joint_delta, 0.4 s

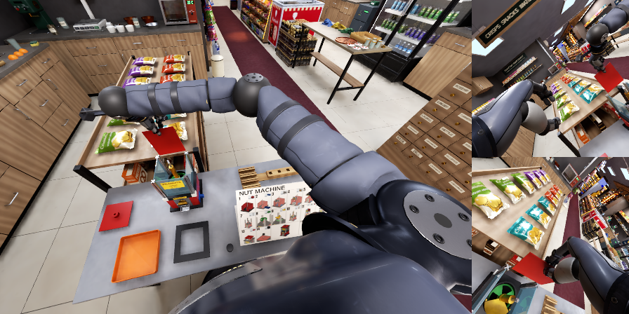R joints 91 2 -92 72 51 -91 85, 636 29 424, 2 -11 -99, 96 -29 5, 0, tips 14 38 125, 24 52 126, 6 52 125, -10 43 56, -22 41 51. L joints -45 70 64 126 98 -41 -9, 459 371 561, 52 -25 -82, -74 35 -57, 35, tips 15 -22 124, 24 -71 125, 7 -71 125, -10 -40 66, -22 -39 59. Torso joints 880. Base. Head -27 52. Camera 118 -34 824, 55 -28 -79, -45 -89 0

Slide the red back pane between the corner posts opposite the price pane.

R490497498487496508499500t501510497i500496498m500495497r500499500l500500500 L500500500501499500501499t500500500i500501500m500500500l501500500 B500500500
